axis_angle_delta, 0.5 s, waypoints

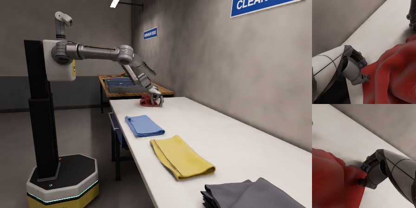R 757 -169 837, 0 0 -100, 95 -32 -1, 31, tips 15 27 134, 25 75 135, 7 75 135, -11 74 132. L 800 41 837, 0 1 -100, -98 21 0, 31, tips 15 -27 134, 25 -75 135, 6 -75 135, -11 -75 131. Base. Camera 234 -1609 1227, 33 91 -24, 94 -33 3

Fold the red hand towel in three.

right position: -0.4 0.1 -0.5; rotation: -0.56 -0.81 -0.17 0.1; gripper: 1.7; thumb: 0.1 0.6 0.0; index: 0.0 -1.0 0.0; middle: 0.0 -0.8 0.1; ring: 0.0 -1.2 0.0
left position: -0.3 0.1 -0.4; rotation: -0.96 -0.19 0.23 0.1; gripper: 1.8; thumb: 0.0 -0.5 0.0; index: 0.0 0.7 0.0; middle: 0.0 1.0 0.0; ring: 0.0 1.0 0.0
